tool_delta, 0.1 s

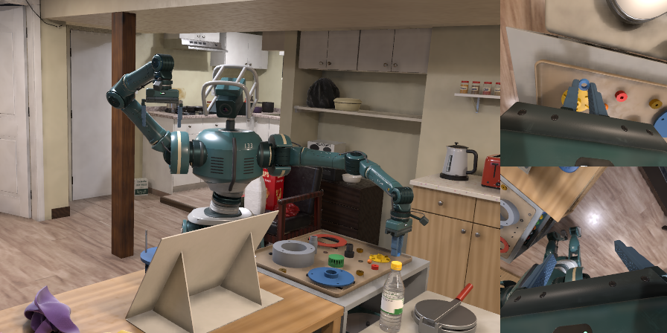R -301 185 1763, 0 100 0, -98 0 -21, 110. L 557 600 1721, 0 100 -1, -70 -1 -71, 18. Base. Camera 652, 1 18 98, 100 -5 0

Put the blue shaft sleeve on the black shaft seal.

R500500500 L480516475500500500494 B500500500
